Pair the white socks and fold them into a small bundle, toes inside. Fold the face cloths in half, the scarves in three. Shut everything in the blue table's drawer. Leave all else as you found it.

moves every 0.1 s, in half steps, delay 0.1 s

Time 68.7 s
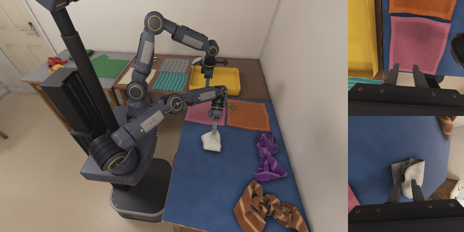C546 R547683393486576437483436425029e488617393 L546653463500600500479500402033e474561463

R499466504535502491505
R498468502533500491500
R495468497533500491505
R493470493535498493500
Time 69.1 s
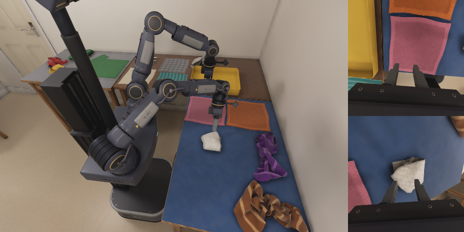C546 R548676394490590458479457412045e483598388 L546653463500600500479500402033e474561463

R492472487535498493505
R492474483535498491500
R491474479533498491504
R489478479529498494500
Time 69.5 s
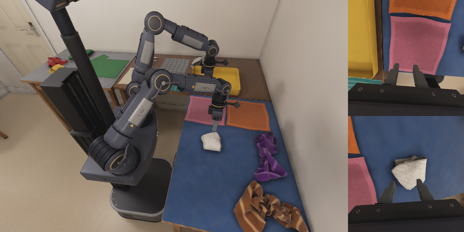C546 R546671391496598482479482404054e478582378 L546653463500600500479500402033e474561463

R491484481523500495500
R492490485518500496500
R492492489514500496500
R495494493
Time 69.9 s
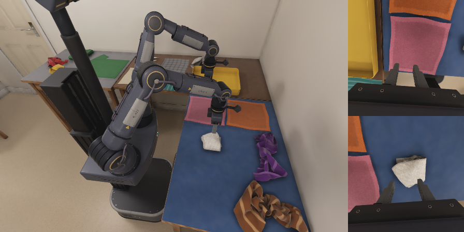C546 R545668388500600498479498402054e476574370 L546653463500600500479500402033e474561463

R497498494502500500500
hold
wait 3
R500498500
hold
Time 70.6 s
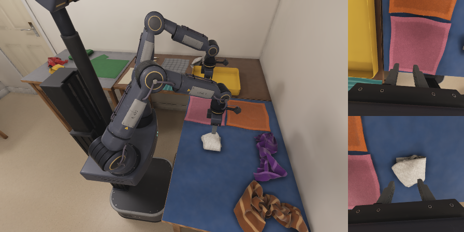C546 R545668387500600500479500402054e476574370 L546653463500600500479500402033e474561463

hold
hold
B500504500
B500516500
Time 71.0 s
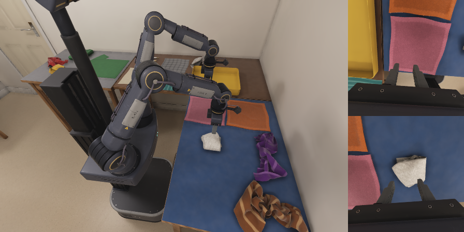C546 R545668388500600500479500402054e477574370 L546653463500600500479500402033e474561463

B500532500
B500545500
B500552500
B500549500
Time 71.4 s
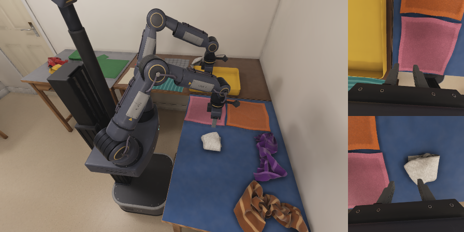C546 R547668404500600500479500402054e479574387 L548653480500600500479500402033e476561480

B500538500
B500522500
hold
hold
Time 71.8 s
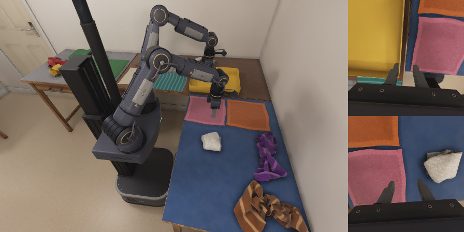C546 R549668416500600500479500402054e480574397 L550653491500600500479500402033e478561490

hold
hold
R499498504
hold
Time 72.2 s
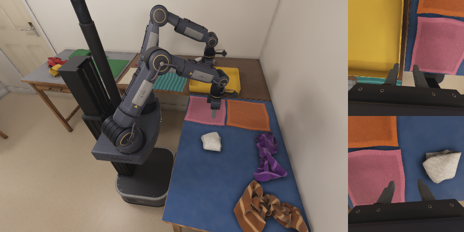C546 R549668415500600500479500402054e480574397 L549653490500600500479500402033e478561490

hold
hold
R494500501500496500500 L496500499500504500500
R490500503500490500500 L494502497500510500500
R485500506500482500500 L489506495500518500500
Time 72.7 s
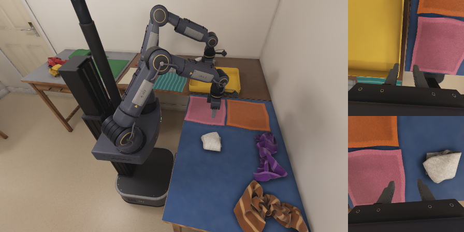C546 R548668415500600500481500402054e480574397 L549653490500600500477500403033e478561490

R481500507500478500497 L487508494500522500500
R477502509500472500500 L483510494500528500500
R473502512500466500500 L483512494500534500500
R472502514500464500500 L481514493500536500500
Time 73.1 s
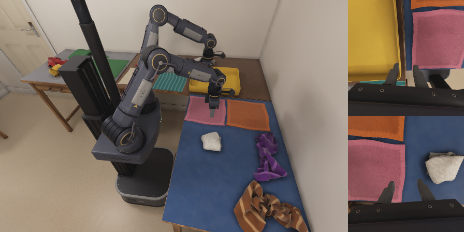C546 R545668417500600500499500400053e478572396 L547656490500600500460500408033e477561491

R472502514500464500500 L481512493500536500500
R471504512500464500500 L481512493500536498500
R473504512500466500496 L481514493500536500500
R471502512500466500500 L481514491500536500500
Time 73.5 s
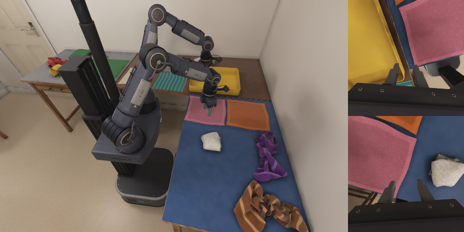C546 R539669420500600500525499403047e476570395 L543659488500600500437500422033e475561492

R474502514502466500500 L481514493500536500500
R471502512500464500500 L481512493500536500500
R471502512500464500497 L483514492500536500500
R471502512500464500500 L483514492500536500500
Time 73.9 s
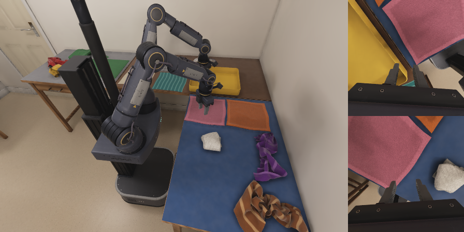C546 R534670423500600500549500413044e475568393 L540662487500600500419500441033e474561493

R473504512500466500500 L481514493500534500500
R471504512500464500500 L481512493500536500500
R472502514500464500496 L481512493500536498500
R473502512500464500500e492496501 L481514493500536498500
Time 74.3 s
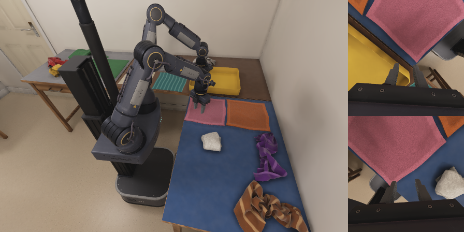C546 R528671426500600500570500428040e473567392 L536665486500600500407500464033e473560493

R472502514500464500500 L481514493500536500500
R471502512500466500500 L481514493500536500500
R473502512500466500497 L481514493500536500500
R473504512500464500500 L481514493500536500500
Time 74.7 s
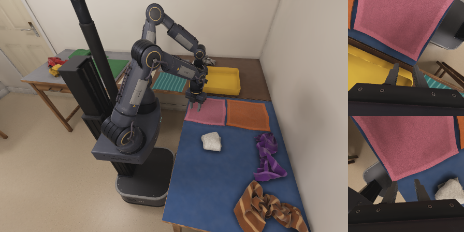C546 R523672429500600500586500448037e472566392 L532669484500600499401500490033e472561494

R473504512500466500500 L483512492500534500500
R475502512500470500500 L483510492500530500500
R479500509502474500500 L485508494502526500503
R485500506500482500500 L489506495502520500500
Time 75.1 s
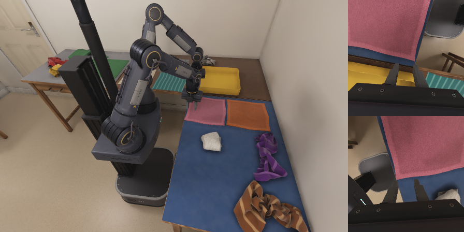C546 R518673432501600500595499470037e471565391 L529672483500600500401500513033e472561494

R488500504500488500500 L493504495500514500500
R492500503500492500500 L495502497
L496500499
hold
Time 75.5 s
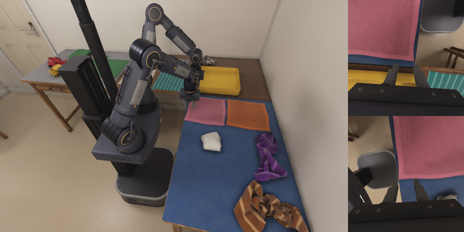C546 R516673433500600500598500478037e471565391 L528673483500600500402500522036e472561495

hold
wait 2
R494510497 L496508499
R491522495500500500497 L492522497
R487536496 L485538496
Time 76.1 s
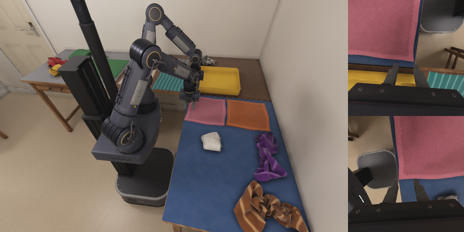C546 R515675433500600500598500478037e472566391 L528675483500600500402500522036e473561495

R487546496 L485546496
R488552498 L488552498
R494552497 L494552499
R495548497 L496548499
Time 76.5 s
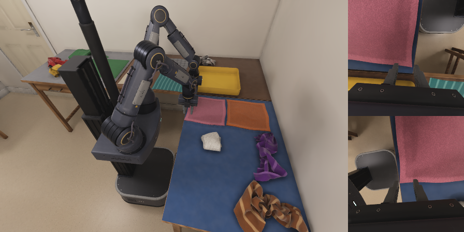C546 R514686432500600500598500478034e475569395 L526686482500600500402500522036e480565496

R498538498 L498538498
R498528500 L498528498
R498520498 L498518498
R498510498 L498508498
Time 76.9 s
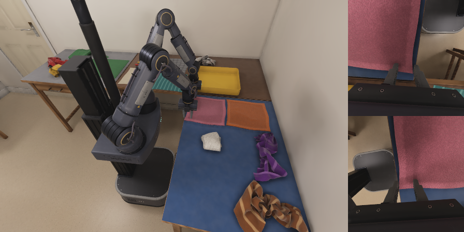C546 R514692432500600500598500478034e478573398 L525693482500600500402500522036e486568496

hold
L498498498
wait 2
R498502498 L498502498
R498506498 L498506498
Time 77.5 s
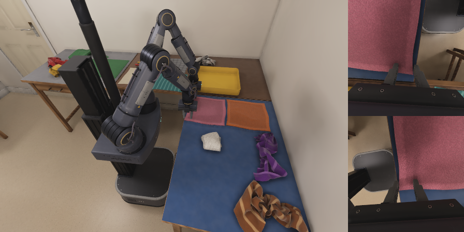C546 R513693432500600500598500478034e478573398 L525693482500600500402500522036e486568496

R498508498 L498506498
R498506500 L498504498
R498506498 L498504498500500500497
hold
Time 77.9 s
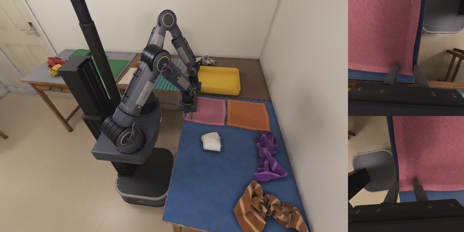C546 R513694432500600500598500478034e479574399 L525694482500600500402500522035e487568496

hold
L498502498500502500496
L498504498500502500490
L498502498500500500500
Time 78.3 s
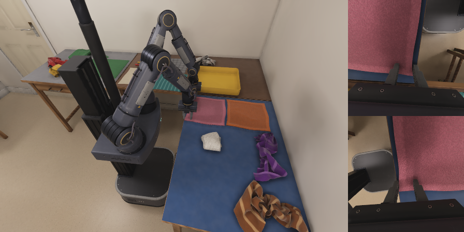C546 R513694432500600500598500478034e479574399 L526694482500600500403500522025e487569496

L496502501500500500509
hold
hold
hold
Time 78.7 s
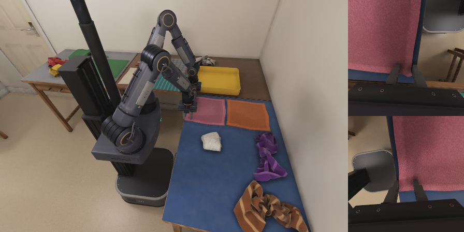C546 R513694432500600500598499478034e479574399 L525694482500600500403501522034e487569496

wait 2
R498504498500500500495 L500502498500498502494
hold
L500502498500500500500
hold
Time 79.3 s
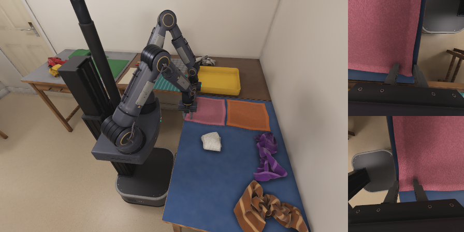C546 R513694432501600500598499478033e479574399 L526694482500600500402500522028e487569496

hold
R496502499
R496502499500500502493 L496502501502500502495
R496504499
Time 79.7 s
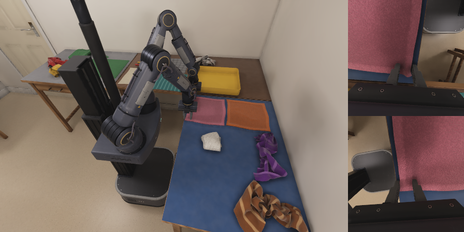C546 R514694432501600500598499478024e479574399 L526694482501600499402501522024e487569496

L494504501500500502500
hold
R498504498500500500494 L494502501500500502493
hold
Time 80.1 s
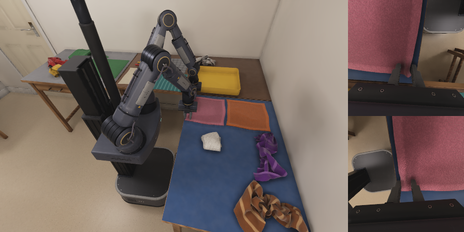C546 R514694432500600500598500478019e479574399 L526694482501600500402501522018e487569496

hold
R496504499 L494504501
R496504499500500500493 L494504501500500502494
hold
hold
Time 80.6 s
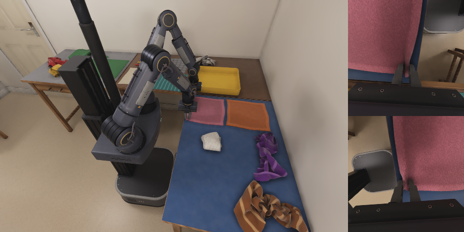C546 R514694432500600500598499478013e479574399 L526694482501600499403501522013e487569496

hold
R498504498500500500495 L494502501502500502495
hold
L494504499
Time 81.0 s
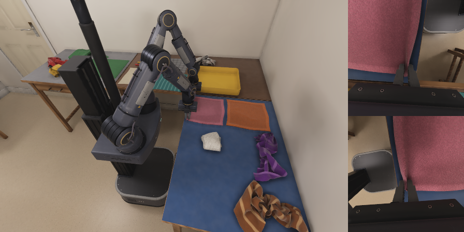C546 R514694432501600500598499478007e479574399 L526694482501600500402501522008e487569496

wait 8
L496502501
hold
hold
hold
L496504499
hold
hold
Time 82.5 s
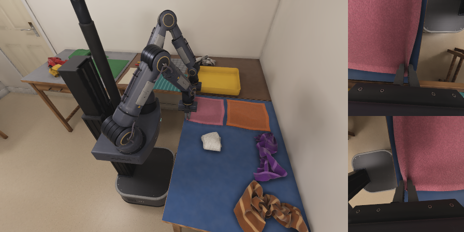C546 R514694432501600500598499478007e479574399 L526694482500600500402500522008e488569496

hold
hold
L494502501
hold
hold
L496504499
hold
hold
L496502499
hold
hold
L496504499
hold
hold
L496502499
hold
hold
L496504499
hold
hold
L496502499
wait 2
L496504499
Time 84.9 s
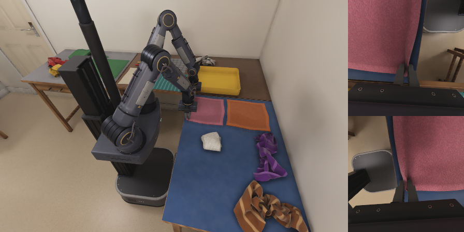C546 R514694432501600500598499478007e479574399 L526694482500600500402500522008e487569496

hold
hold
L496502499
hold
hold
L496504499
hold
hold
L496502499
hold
hold
L496504499
hold
hold
L496502499
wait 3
R496496499 L496496499
R495488497 L494488499
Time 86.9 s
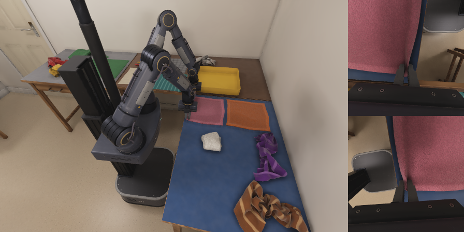C546 R514694432501600500598499478007e479574399 L526694482500600500402500522008e487568496

R494478497 L494478499
R494468499502500500495 L494468499
R492460499 L492460501
R490454499 L490454499500500500495
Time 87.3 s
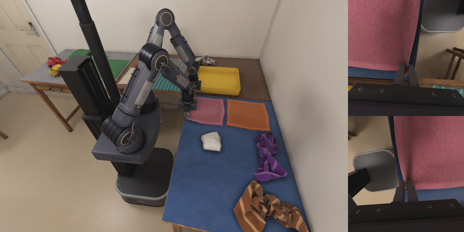C546 R513689432501600500598499478007e476570396 L525690482500600500402500522007e482565496

R488452500 L488450500
R486452498 L486450500
R486452498 L486452500
R484454500 L484454500
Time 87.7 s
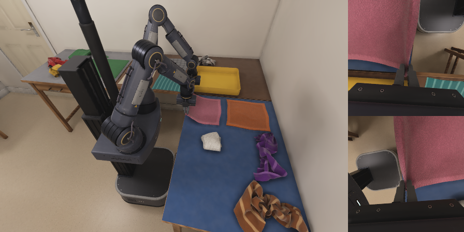C546 R511679432501600501598499478004e471565391 L522679483500600500402500522005e472561495

R486460500 L486460500
R486466498 L488466500
R490474497 L490474499
R492482497 L492480499
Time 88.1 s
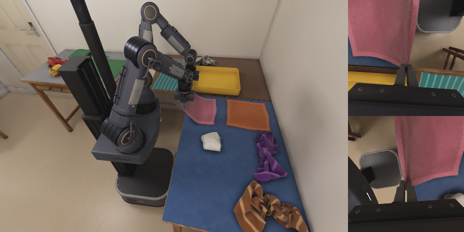C546 R508672433501600500598500478004e467562388 L520672483500600500402500522004e464558494

R494490499 L494490499
hold
hold
hold
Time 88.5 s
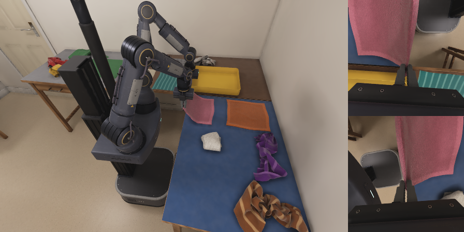C546 R507670433500600500598500478004e466561388 L519670483500600500402500522004e463558493

hold
R503500495500500502500 L504498497
R509500495501500504500 L509498495500500502500
R515500494501500506500 L517498492501500506500
R519500491501500508500 L523500491503500508500
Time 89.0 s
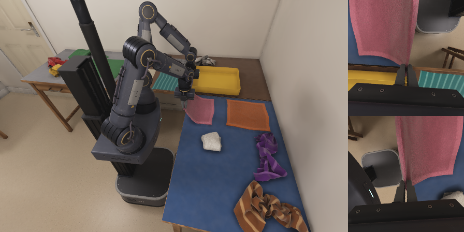C546 R509670432498600501597502478004e468562387 L521670482498600500403498522004e466559494

R527498490501500508500 L529500490503500510500
R533500489503500510500 L535498487503500510500
R535500489504500512500 L537498487503500510500
R535502487504500512500 L537500487504500512500
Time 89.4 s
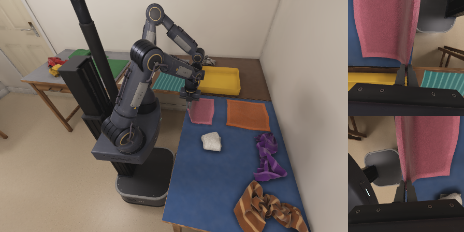C546 R516670430491600502597510478004e475565385 L529670480491600503403491522004e475562494

R535500487504500512500 L537500489504500514500
R535502489504500514500 L537502489504500514500
R535502489504500516500 L537504487504500514500
R535506489504500516500 L535504489504500516500
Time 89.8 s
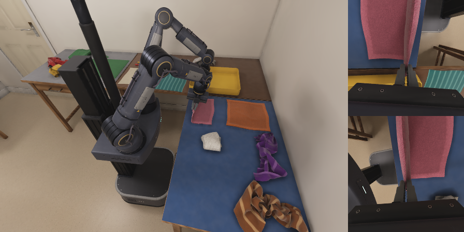C546 R524671428481598505596520478004e484571384 L537671478481598505404480522004e487567492

R537508489504500516500 L535506489504500518500
R535508489504500516500e543540502 L533508489504500516500
R533510489504500518500e543544502 L533512489504500516500
R531514490504500518500 L533514489504500518500
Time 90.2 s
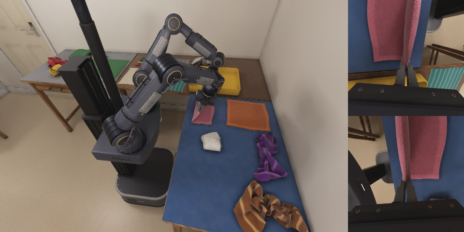C546 R532673426469595508593532479004e493579383 L544673476469595508407468521004e499574489

R529520490504500518500 L531518490504500518500
R527524490504500516500 L527522492504500516500
R525526490506500517500 L525526492506500515500
R523528491506500517500 L523528493506500517500
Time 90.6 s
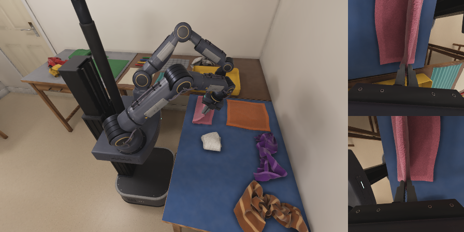C546 R538678425458590511588544481004e501590383 L551678474458590511412456520004e511584485

R521530491504500516500 L521530493504500516500
R517532494504500514500 L517532494504500514500
R513536494504500514500 L513534494504500514500
R511536494502500512500 L511534494504500512500
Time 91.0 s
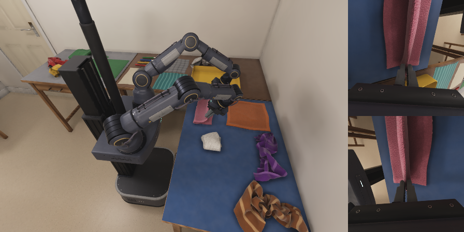C546 R542685423448584514582554482004e508603383 L555685473448584513418446518004e519596480

R507534495 L508532497
R504528497500500502500 L504528499
R502522498 L502522500500500500500
R500514498 L500516498
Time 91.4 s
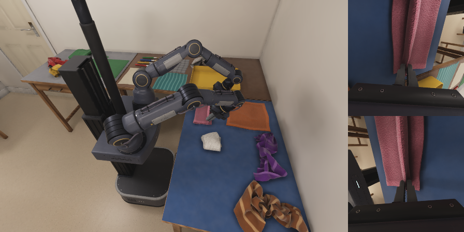C546 R544691423446583514581556482004e511611384 L557691473446583514419444518004e523602479

R498508498
L498502498
hold
hold
R498496498500500500510 L498500500500500500510
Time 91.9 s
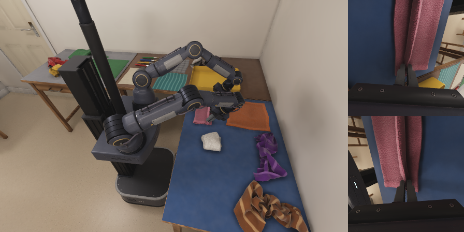C546 R544692423445583514581556482004e511611384 L557692472445583514419444518004e523603479

R498494498500500500514 L498498500500500500513
R500492498499500494500 L500496498499500494500
R499494496498500488500 L500494498498502488514
R501494496495500480500 L502496498495502480500
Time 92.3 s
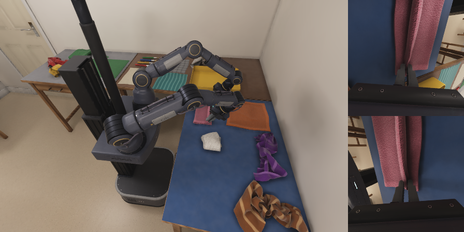C546 R544691423449585513583553482018e510608384 L557691473448585513417447518017e522601480

R504496497493500477500 L504496497494500475500
R508498497492500473500 L507498495492500473500
R514500496494500473500 L511498494492500475500
R517500494494500475500 L517500494494500475500
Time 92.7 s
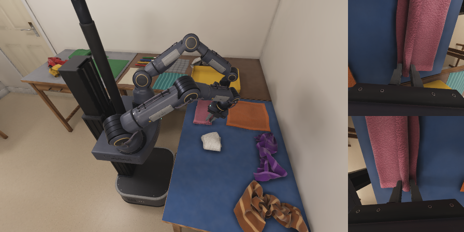C546 R546691422465593509591536480018e506598385 L559691472464593509409463521018e517593484

R517500494495500478500 L519500493495500477500
R519500493496500482500 L519498493495500480500
R521496493496500484500 L521496493496500484500
R523490493496500486500 L521490491496500488500
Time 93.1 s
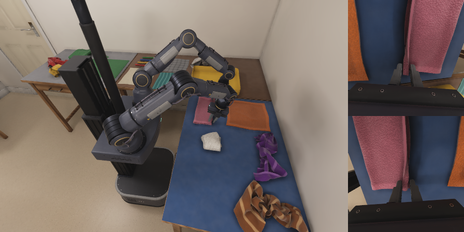C546 R551691421478597506595523479018e503595386 L564691471478597506405477522018e514590485

R521482491496500488504 L521484491496500488504
R517474494496500486500 L517472494496500486500
R513464494498500484509 L513464494496500484509
R506456497496500482500 L508456497496500482500
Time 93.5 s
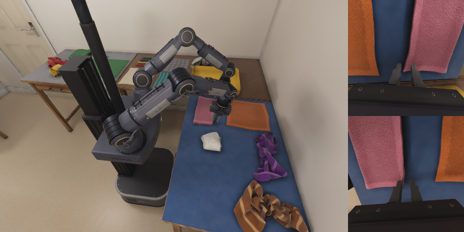C546 R555686420487599503597513478018e501590386 L568687470487599503403487522027e512586486

R503454495496500482515 L504454497496500482506
R500458498496500484500 L500458498496500484500
R500468498496500486500e475472510 L498468498498500486500
R498482498e483484510 L498480498
